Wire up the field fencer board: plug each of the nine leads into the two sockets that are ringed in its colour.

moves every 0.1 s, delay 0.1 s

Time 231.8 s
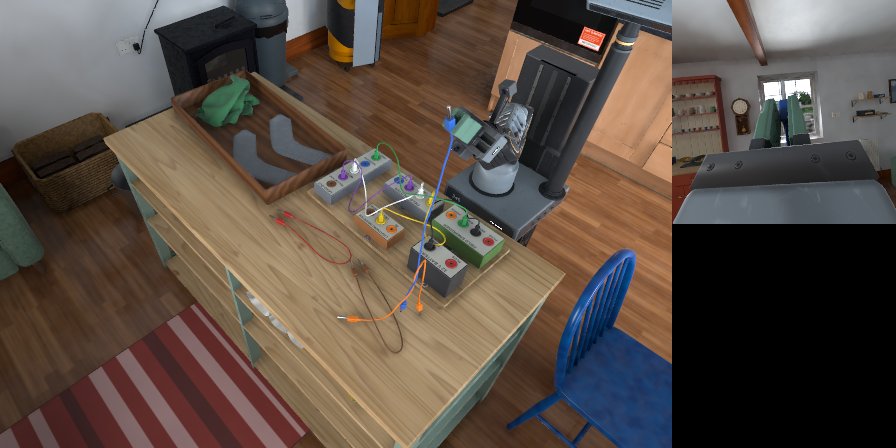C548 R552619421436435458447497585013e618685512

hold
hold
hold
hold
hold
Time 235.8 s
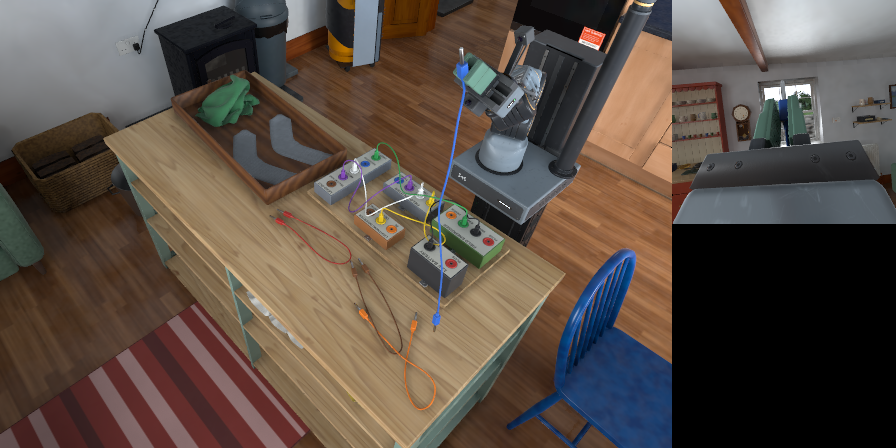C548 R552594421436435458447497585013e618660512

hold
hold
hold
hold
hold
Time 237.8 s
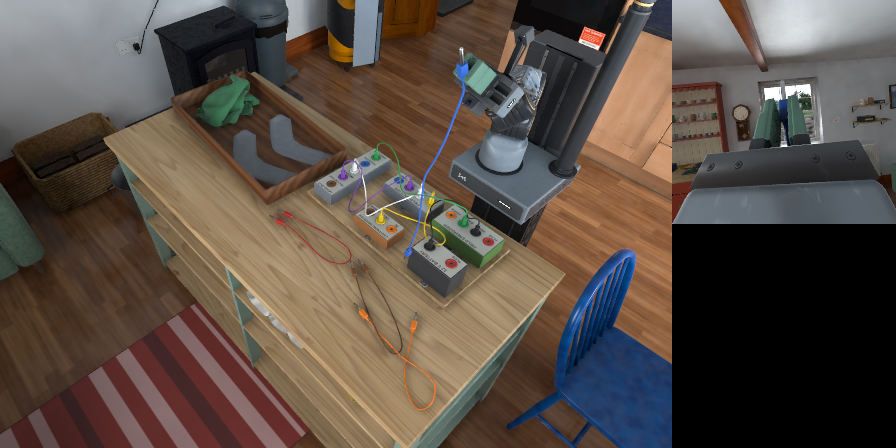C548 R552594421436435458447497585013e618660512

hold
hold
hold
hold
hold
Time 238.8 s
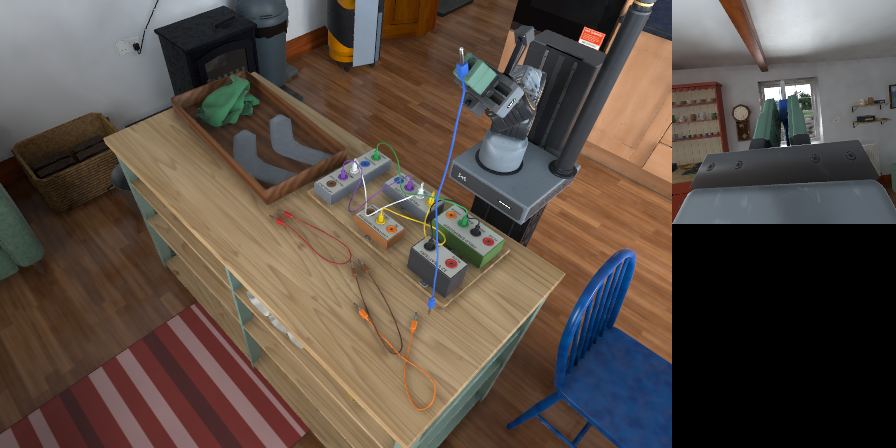C548 R552594421436435458447497585013e618660512

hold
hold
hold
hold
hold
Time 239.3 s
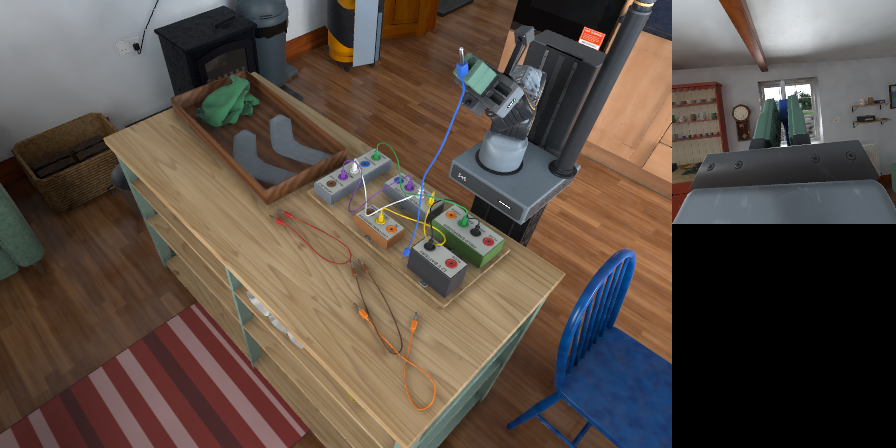C548 R552594421436435458447497585013e618660512

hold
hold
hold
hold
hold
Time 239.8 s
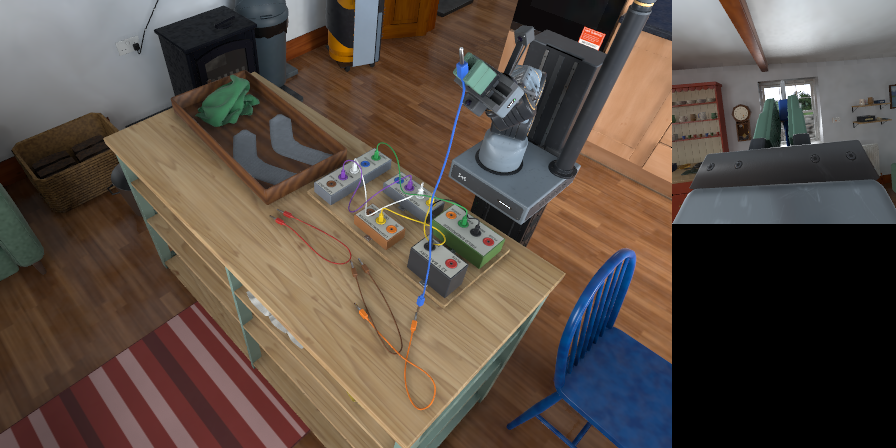C548 R552594421436435458447497585013e618660512

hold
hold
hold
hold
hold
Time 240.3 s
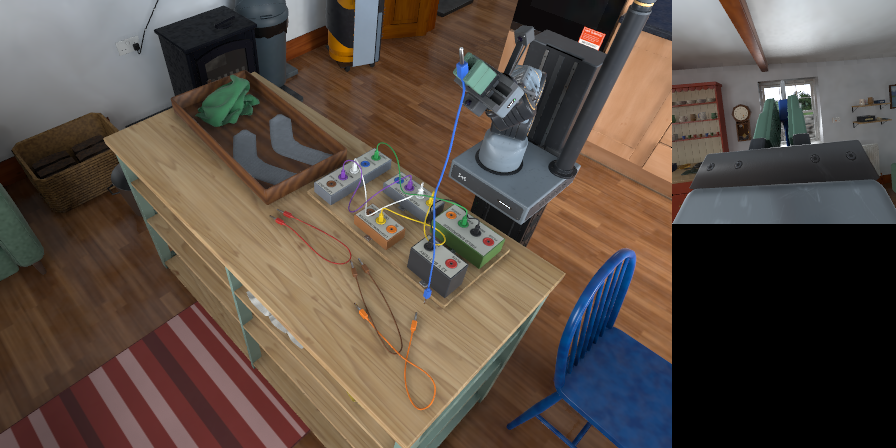C548 R552594421436435458447497585013e618660512

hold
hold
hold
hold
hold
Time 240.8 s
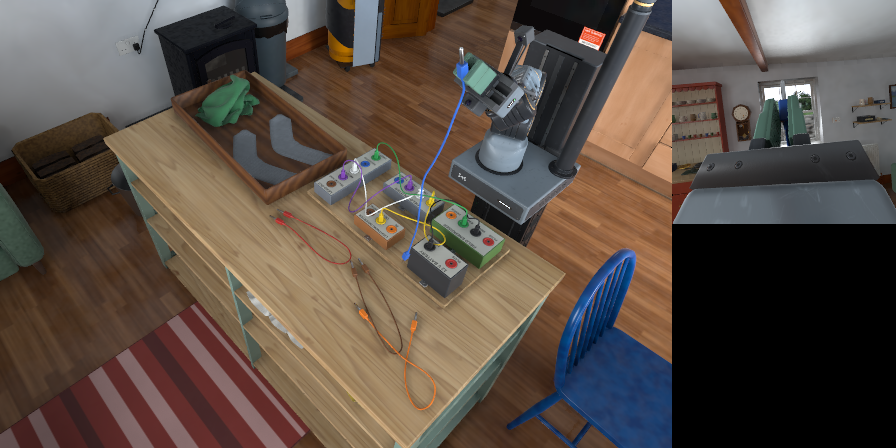C548 R552594421436435458447497585013e618660512

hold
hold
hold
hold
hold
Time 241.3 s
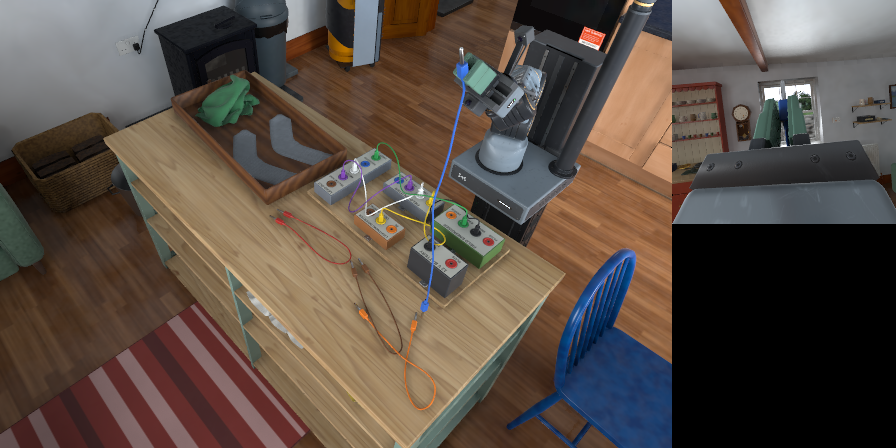C548 R552594421436435458447497585013e618660512

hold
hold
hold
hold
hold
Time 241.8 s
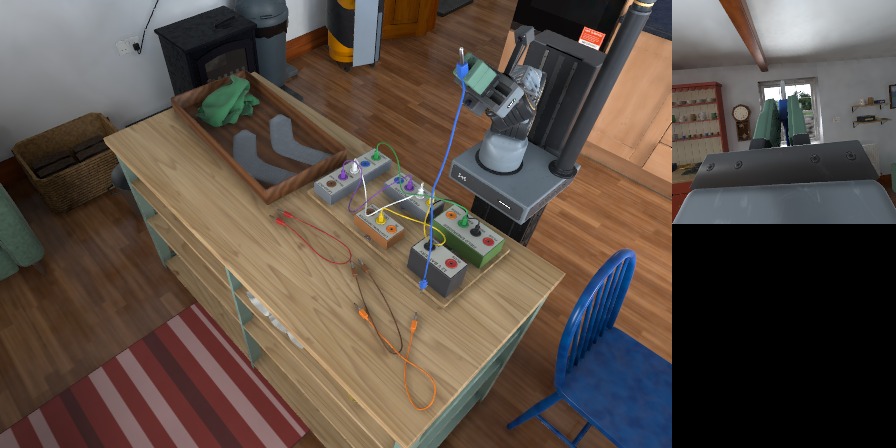C548 R552594421436435458447497585013e618660512

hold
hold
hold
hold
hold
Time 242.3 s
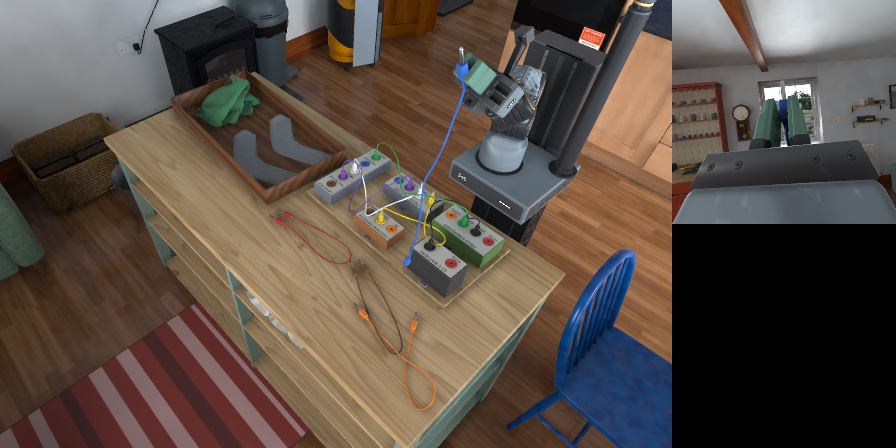C548 R552594421436435458447497585013e618660512

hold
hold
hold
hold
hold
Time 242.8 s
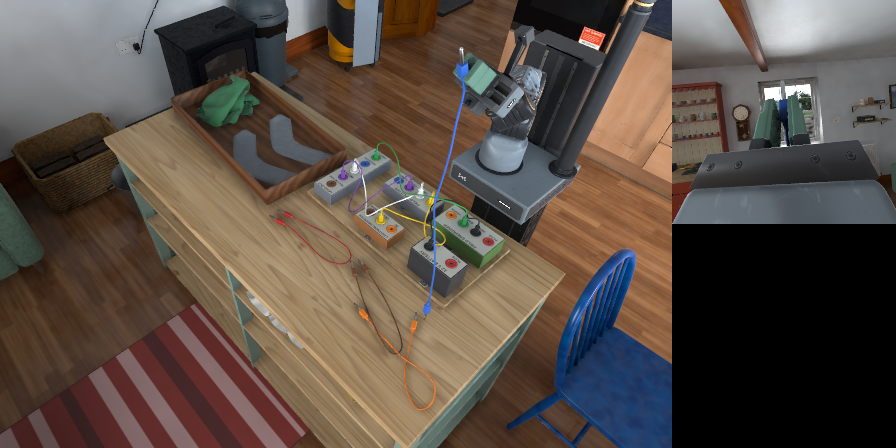C548 R552594421436435458447497585013e618660512

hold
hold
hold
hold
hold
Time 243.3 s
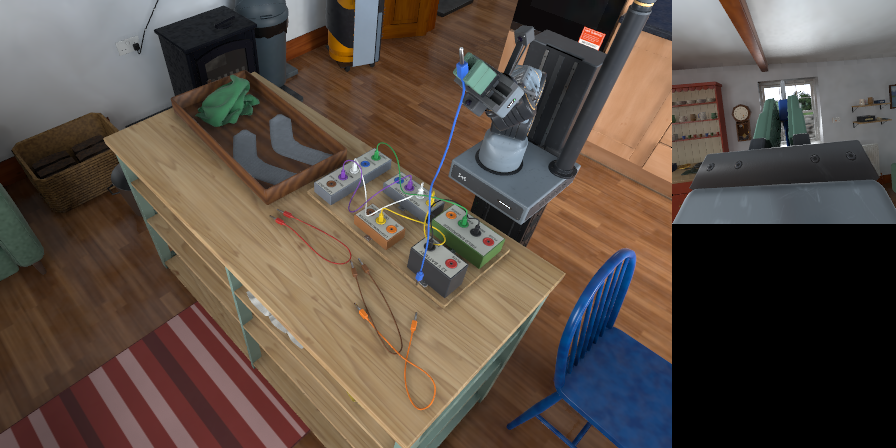C548 R552594421436435458447497585013e618660512

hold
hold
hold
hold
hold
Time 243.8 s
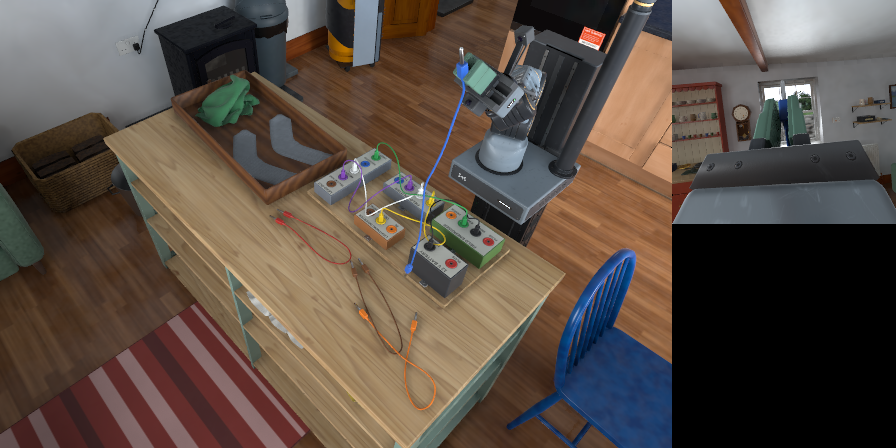C548 R552594421436435458447497585013e618660512

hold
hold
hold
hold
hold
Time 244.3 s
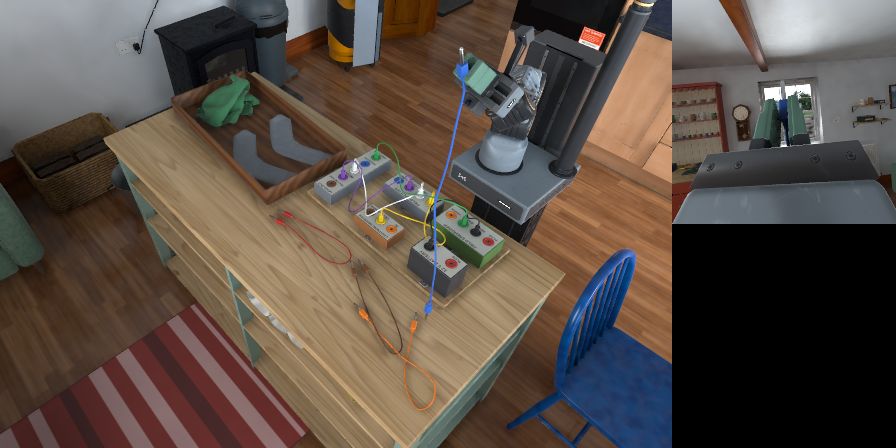C548 R552594421436435458447497585013e618660512

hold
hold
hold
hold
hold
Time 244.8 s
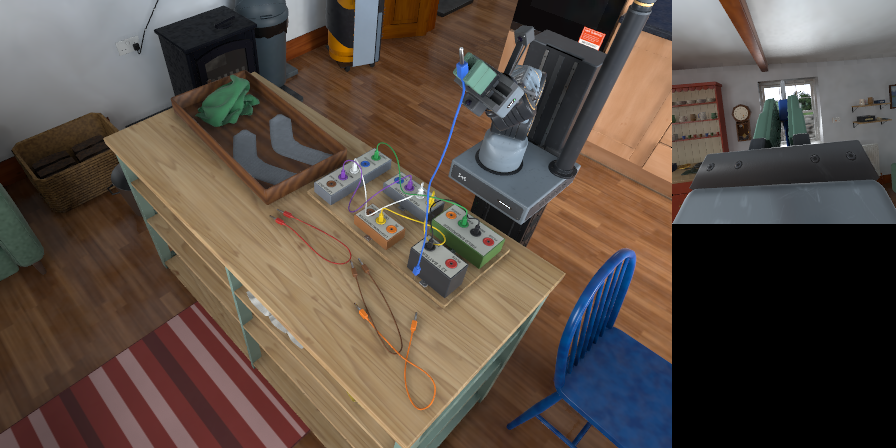C548 R552594421436435458447497585013e618660512

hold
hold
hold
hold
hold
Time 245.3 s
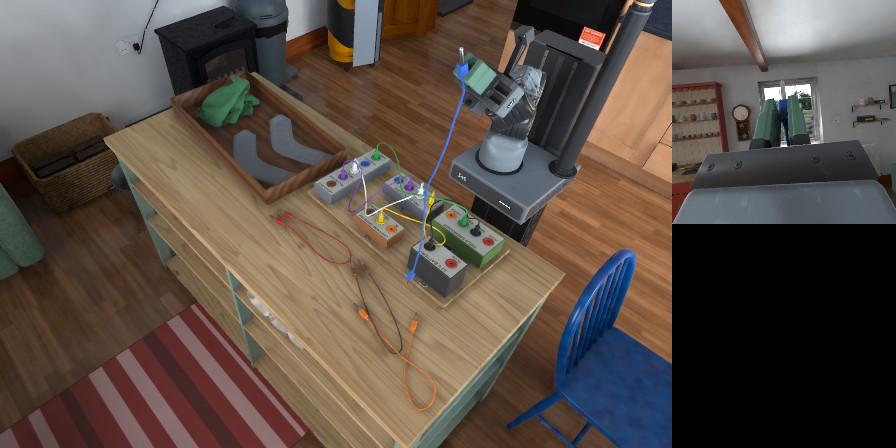C548 R552594421436435458447497585013e618660512

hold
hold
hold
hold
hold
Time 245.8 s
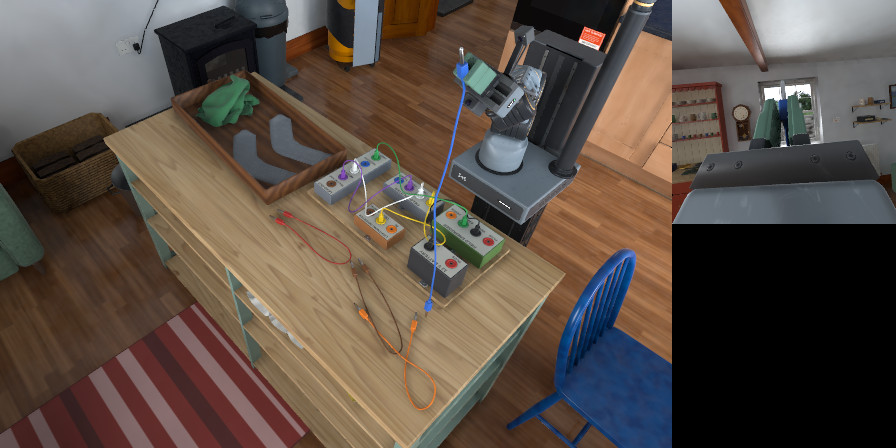C548 R552594421436435458447497585013e618660512

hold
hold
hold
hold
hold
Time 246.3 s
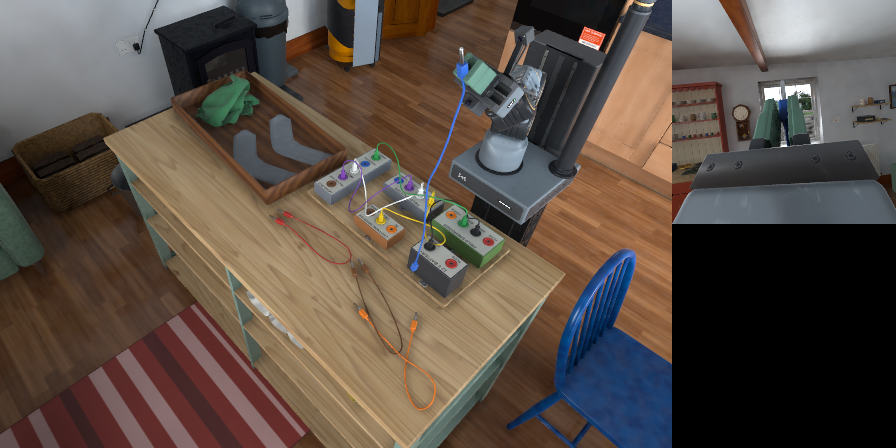C548 R552594421436435458447497585013e618660512

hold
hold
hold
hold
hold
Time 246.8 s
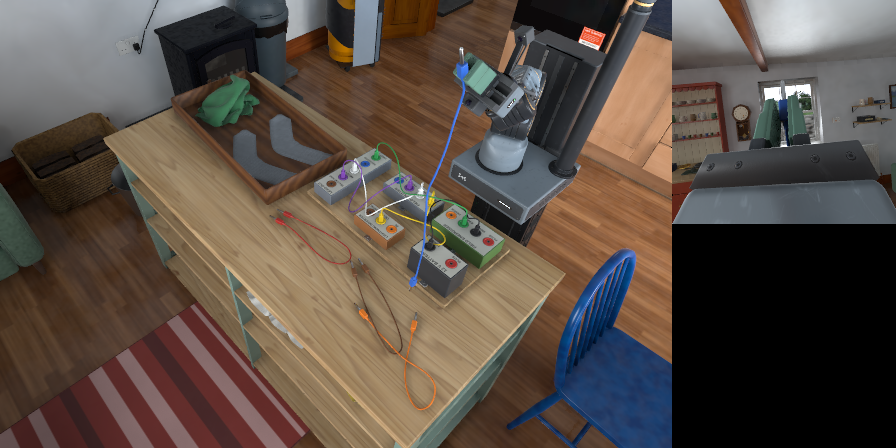C548 R552594421436435458447497585013e618660512

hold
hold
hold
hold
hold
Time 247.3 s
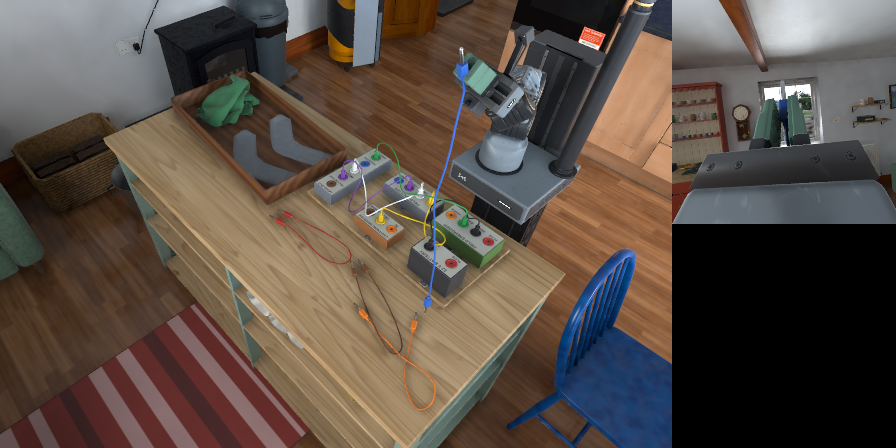C548 R552594421436435458447497585013e618660512

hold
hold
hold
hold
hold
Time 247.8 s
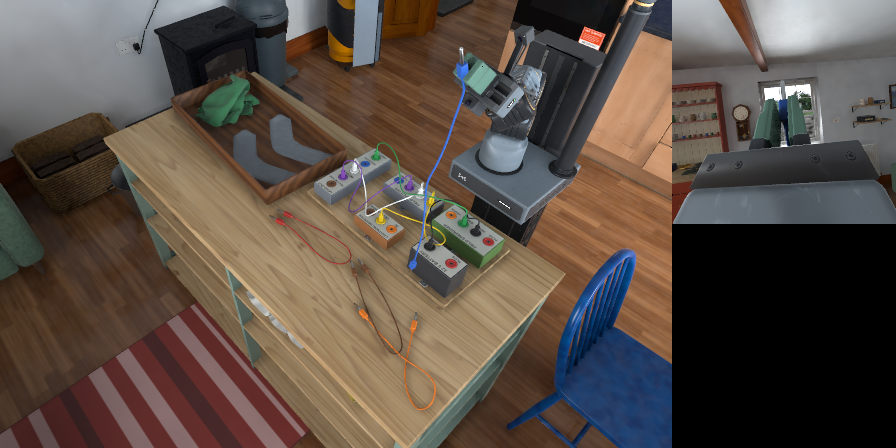C548 R552594421436435458447497585013e618660512

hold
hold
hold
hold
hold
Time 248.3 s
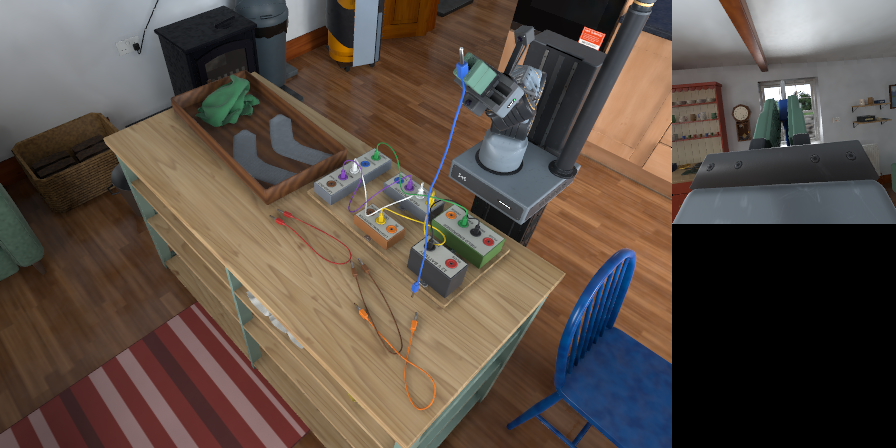C548 R552594421436435458447497585013e618660512

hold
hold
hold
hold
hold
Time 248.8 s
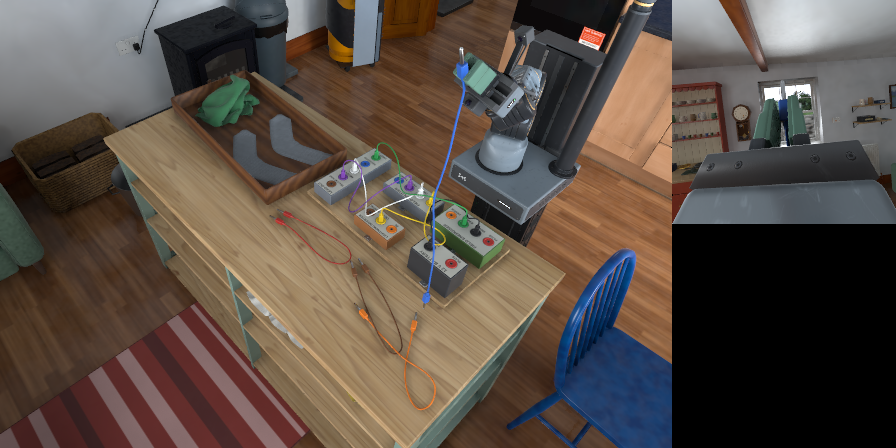C548 R552594421436435458447497585013e618660512

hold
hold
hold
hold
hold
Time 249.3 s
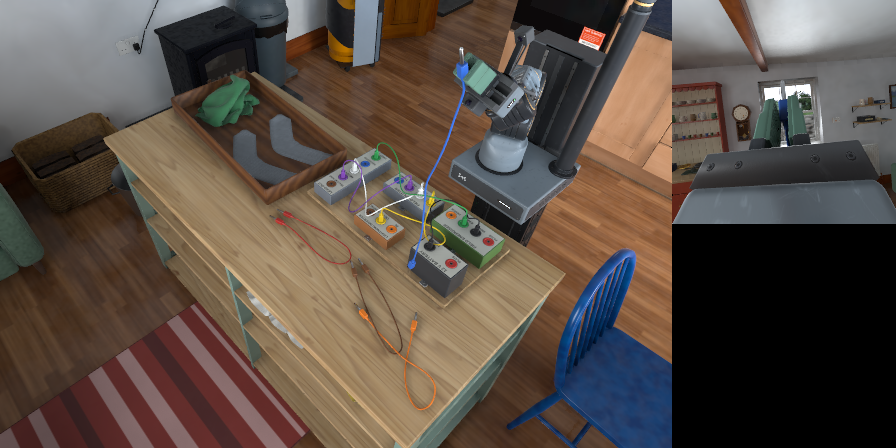C548 R552594421436435458447497585013e618660512

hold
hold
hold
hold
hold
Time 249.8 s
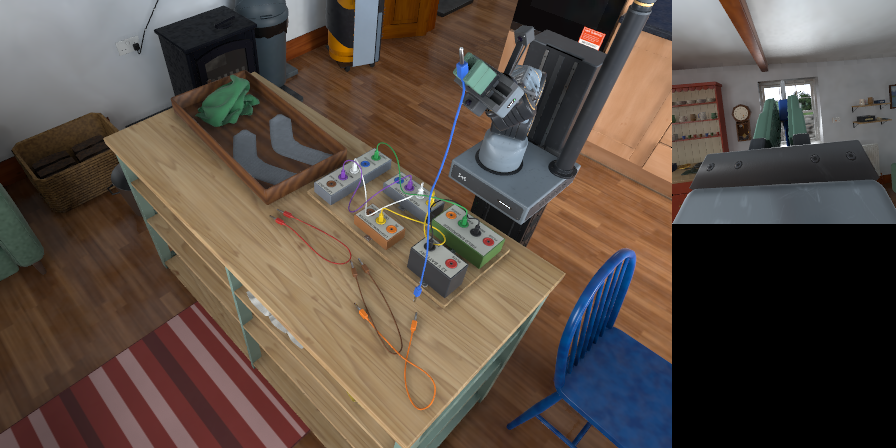C548 R552594421436435458447497585013e618660512

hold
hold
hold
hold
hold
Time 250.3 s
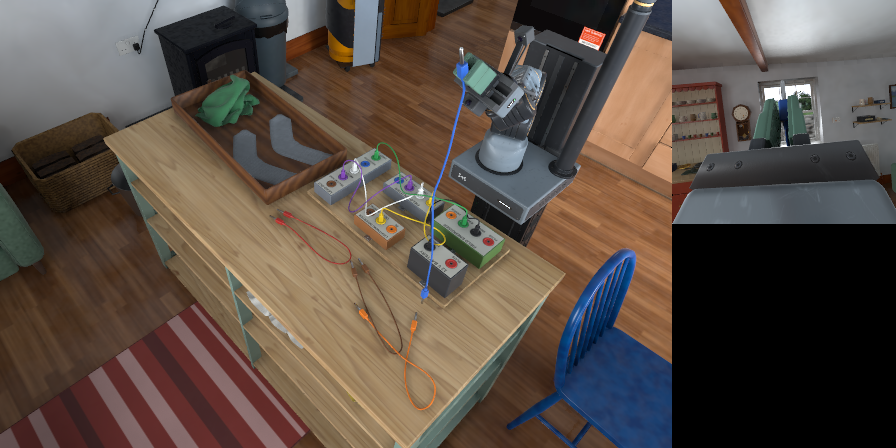C548 R552594421436435458447497585013e618660512

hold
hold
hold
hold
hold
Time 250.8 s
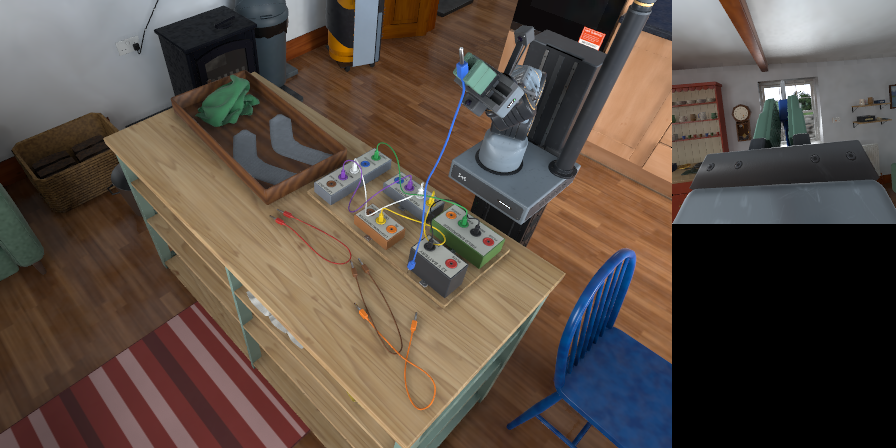C548 R552594421436435458447497585013e618660512

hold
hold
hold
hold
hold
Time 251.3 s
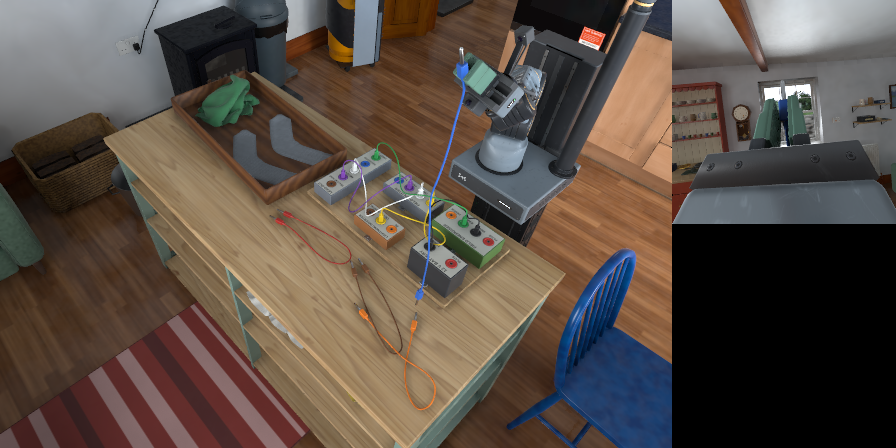C548 R552594421436435458447497585013e618660512

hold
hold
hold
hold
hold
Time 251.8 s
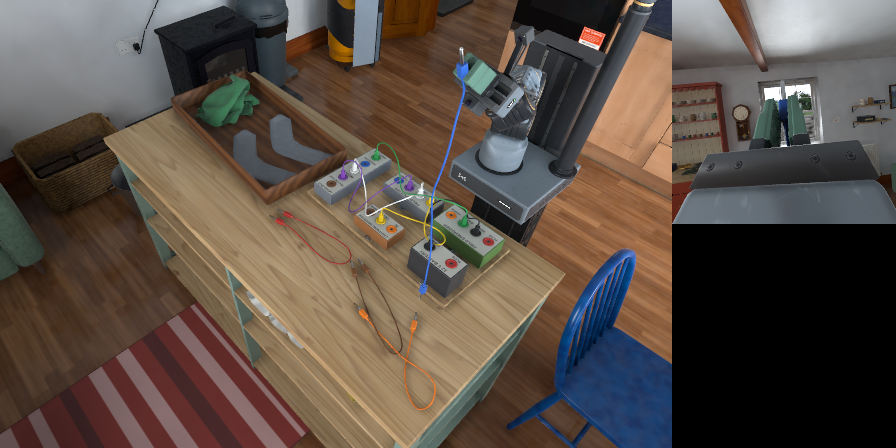C548 R552594421436435458447497585013e618660512

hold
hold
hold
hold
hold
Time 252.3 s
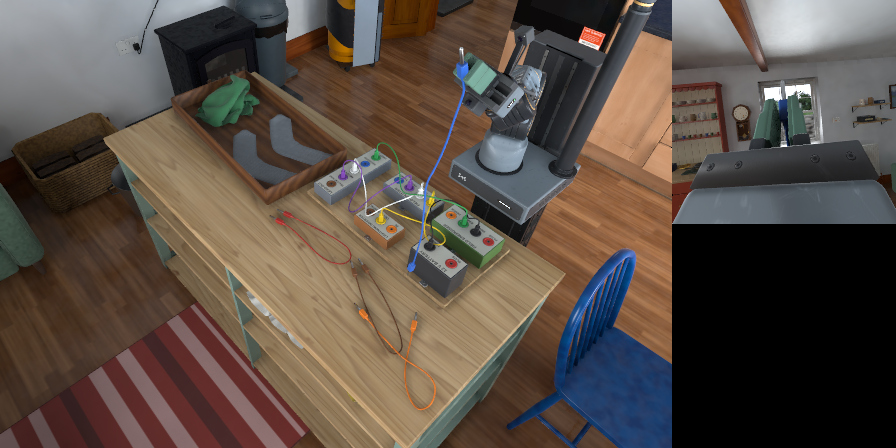C548 R552594421436435458447497585013e618660512

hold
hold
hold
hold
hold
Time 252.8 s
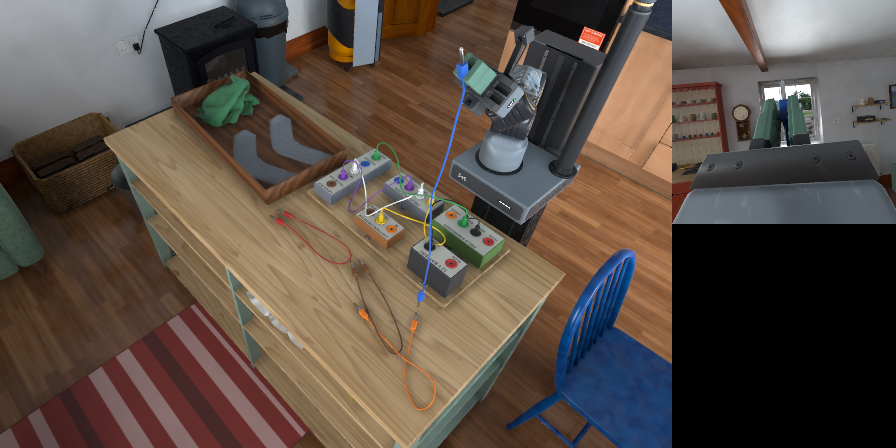C548 R552594421436435458447497585013e618660512

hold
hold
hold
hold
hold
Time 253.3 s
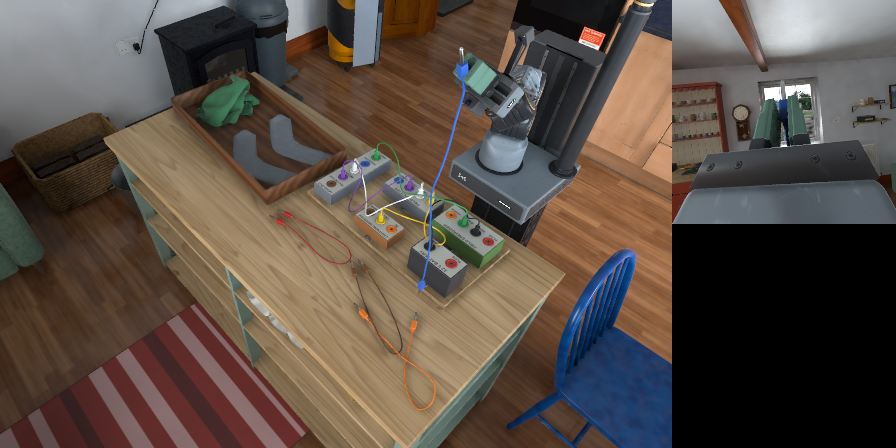C548 R552594421436435458447497585013e618660512

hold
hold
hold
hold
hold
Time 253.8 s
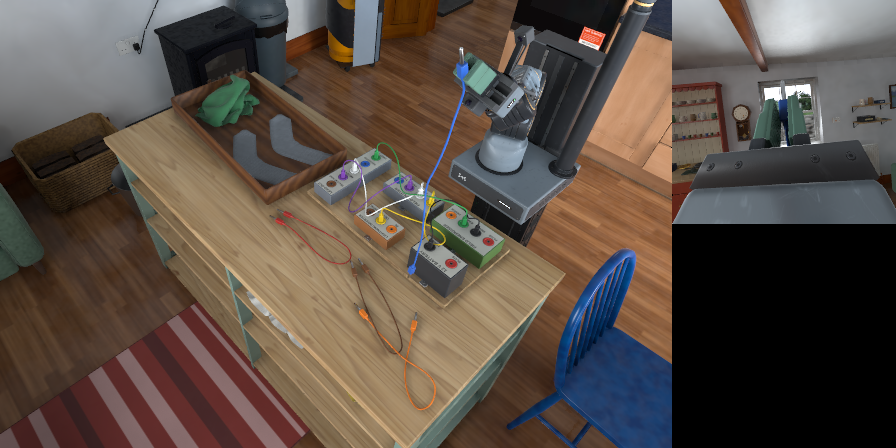C548 R552594421436435458447497585013e618660512

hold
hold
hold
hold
R481510510503504498500
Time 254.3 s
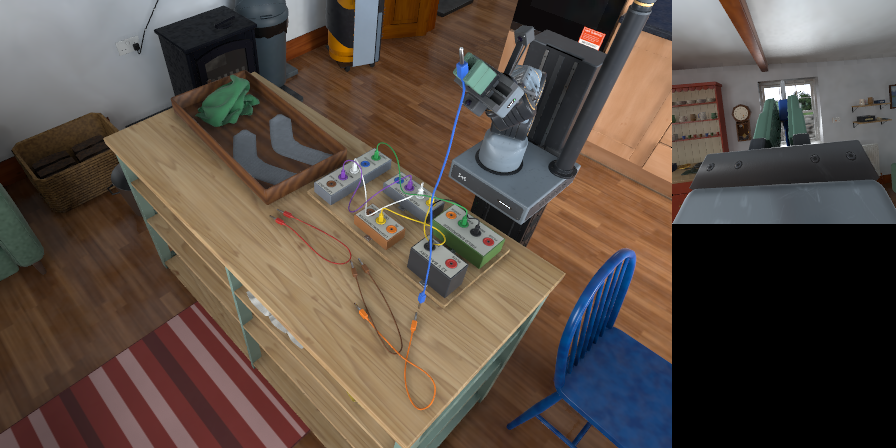C548 R552594421436435458447497585013e618660512

R462520520507507496500
R453524525507507495500
R454525524506506494500
R455526522506505493500
R454524524505503493500
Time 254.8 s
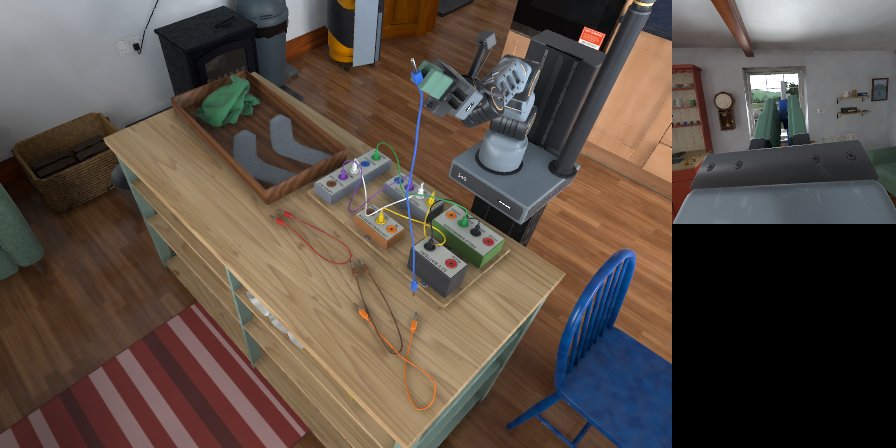C548 R534604430428444458455492589013e615656519

R454524525503502492500
R455525523502502491500
R456525522502501491500
R456524523501501492500
R456524524500502493500
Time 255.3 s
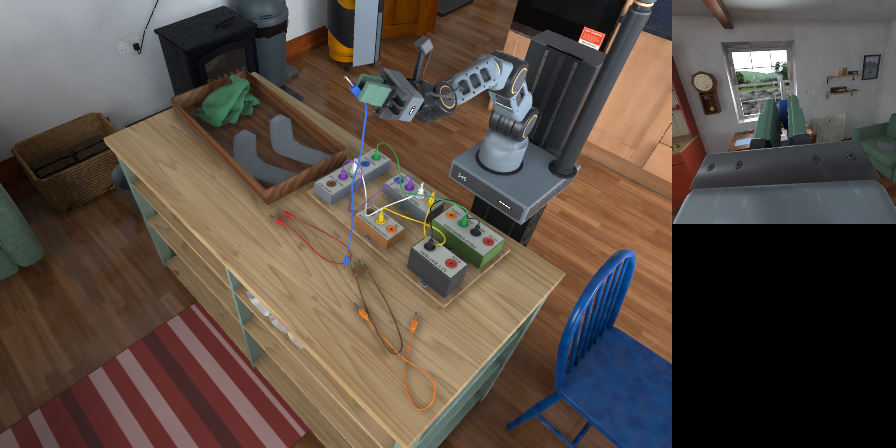C548 R510617443420458458457493590013e607657524

R457525523499502493500
R458527525499503493500
R462528529500504493500
R475532534503505491500
R489536537504506488500
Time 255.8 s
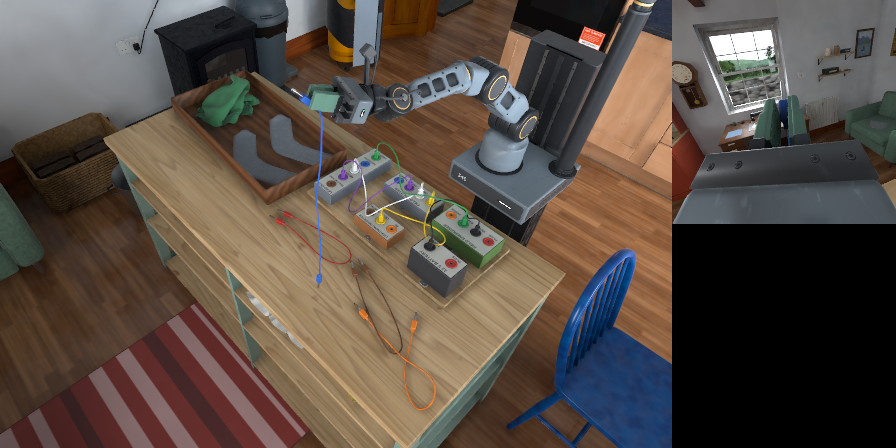C548 R487631457413469462461499592013e597662526

R502537540504508487500
R508539541504509486500
R511539541503510486500
R512539542501512486500
R513539541501514486500
